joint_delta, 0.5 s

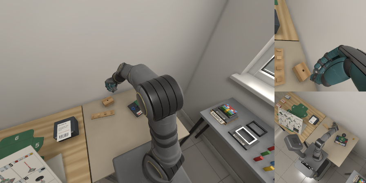R joints -18 12 -19 110 47 35 -66, 511 81 237, 1 4 -100, 84 54 3, 11, tips 13 28 105, 18 53 105, 3 51 105. Torso joints 579. Base. Camera 12 127 750, 62 -27 -74, -40 -92 0

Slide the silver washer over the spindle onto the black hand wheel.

R554408409532359492681489t500506498i500497499m500497499 B500500500
